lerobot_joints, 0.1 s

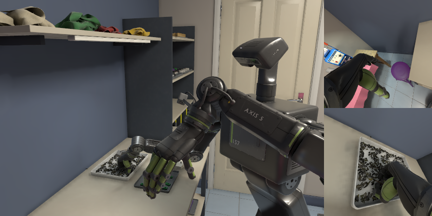R joints -5 32 26 98 2 -83 54, 354 -590 0, 1 0 -100, 28 -96 0, 4, tips 17 33 106, 18 61 108, 6 43 74, -10 40 66, -21 39 59. L joints 102 40 -73 110 72 -96 66, 488 134 362, 0 0 -100, -100 0 0, 96, tips 15 12 123, 21 -106 124, 4 -106 125, -13 -107 122, -28 -104 102. Torso joints 459. Base. Camera 748 575 662, -46 -85 -24, -88 48 -1
{"right_j1.pos": -4.5, "right_j2.pos": 32.2, "right_j3.pos": 25.7, "right_j4.pos": 97.6, "right_j5.pos": 2.2, "right_j6.pos": -83.2, "right_j7.pos": 53.8, "right_grip.pos": 4, "right_thumb_x.pos": 17.5, "right_thumb_y.pos": 32.9, "right_thumb_z.pos": 105.9, "right_index_x.pos": 18.0, "right_index_y.pos": 60.7, "right_index_z.pos": 107.6, "right_middle_x.pos": 6.5, "right_middle_y.pos": 43.3, "right_middle_z.pos": 74.5, "right_ring_x.pos": -9.9, "right_ring_y.pos": 40.2, "right_ring_z.pos": 65.9, "right_little_x.pos": -21.0, "right_little_y.pos": 39.4, "right_little_z.pos": 59.2, "left_j1.pos": 101.7, "left_j2.pos": 39.9, "left_j3.pos": -73.1, "left_j4.pos": 109.7, "left_j5.pos": 71.9, "left_j6.pos": -96.4, "left_j7.pos": 65.9, "left_grip.pos": 100, "left_thumb_x.pos": 15.1, "left_thumb_y.pos": 12.0, "left_thumb_z.pos": 123.1, "left_index_x.pos": 21.1, "left_index_y.pos": -105.6, "left_index_z.pos": 124.2, "left_middle_x.pos": 4.0, "left_middle_y.pos": -106.2, "left_middle_z.pos": 125.3, "left_ring_x.pos": -12.5, "left_ring_y.pos": -106.9, "left_ring_z.pos": 121.5, "left_little_x.pos": -28.1, "left_little_y.pos": -104.4, "left_little_z.pos": 102.2, "t1.pos": 458.7, "forward.pos": 0.0, "left.pos": 0.0, "turn_left.pos": 0.0}

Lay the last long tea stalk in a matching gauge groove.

{"right_j1.pos": -4.5, "right_j2.pos": 32.1, "right_j3.pos": 25.7, "right_j4.pos": 97.4, "right_j5.pos": 2.2, "right_j6.pos": -83.1, "right_j7.pos": 53.8, "right_grip.pos": 0, "right_thumb_x.pos": 17.4, "right_thumb_y.pos": 36.9, "right_thumb_z.pos": 105.9, "right_index_x.pos": 19.0, "right_index_y.pos": 55.7, "right_index_z.pos": 107.6, "right_middle_x.pos": 6.5, "right_middle_y.pos": 43.3, "right_middle_z.pos": 74.6, "right_ring_x.pos": -10.0, "right_ring_y.pos": 40.2, "right_ring_z.pos": 65.8, "right_little_x.pos": -20.7, "right_little_y.pos": 39.3, "right_little_z.pos": 59.6, "left_j1.pos": 101.7, "left_j2.pos": 39.8, "left_j3.pos": -73.1, "left_j4.pos": 109.6, "left_j5.pos": 71.9, "left_j6.pos": -96.4, "left_j7.pos": 65.8, "left_grip.pos": 100, "left_thumb_x.pos": 15.1, "left_thumb_y.pos": 12.0, "left_thumb_z.pos": 123.1, "left_index_x.pos": 21.1, "left_index_y.pos": -105.6, "left_index_z.pos": 124.2, "left_middle_x.pos": 4.0, "left_middle_y.pos": -106.2, "left_middle_z.pos": 125.3, "left_ring_x.pos": -12.5, "left_ring_y.pos": -106.9, "left_ring_z.pos": 121.5, "left_little_x.pos": -28.1, "left_little_y.pos": -104.4, "left_little_z.pos": 102.2, "t1.pos": 458.6, "forward.pos": 0.0, "left.pos": 0.0, "turn_left.pos": 0.0}
